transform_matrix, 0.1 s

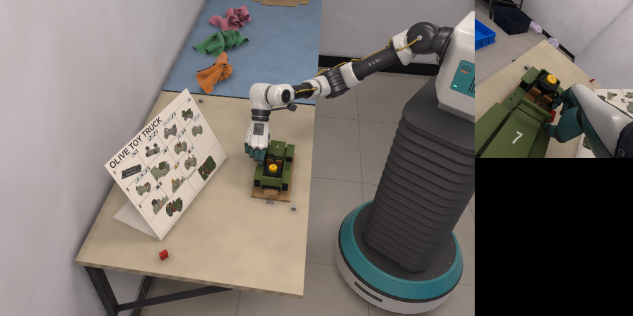R 528 -442 859, -1 1 -100, 86 51 0, 19, tips 15 24 124, 15 72 125, 7 43 74, -10 41 65, -22 40 59. Base. Camera 1355 191 1877, -53 -48 -70, -66 75 -1
matrix: -0.514 0.858 -0.010 0.528 0.857 0.514 0.012 -0.442 0.016 -0.003 -1.000 0.859; gripper: 0.019; thumb: 0.015 0.024 0.124; index: 0.015 0.072 0.125; middle: 0.007 0.043 0.074; ring: -0.010 0.041 0.065; little: -0.022 0.040 0.059
base: 0.000 0.000 0.000

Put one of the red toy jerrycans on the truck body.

matrix: -0.514 0.858 -0.010 0.528 0.858 0.514 0.012 -0.443 0.015 -0.002 -1.000 0.881; gripper: 0.024; thumb: 0.015 0.018 0.125; index: 0.015 0.071 0.125; middle: 0.006 0.043 0.074; little: -0.021 0.039 0.060
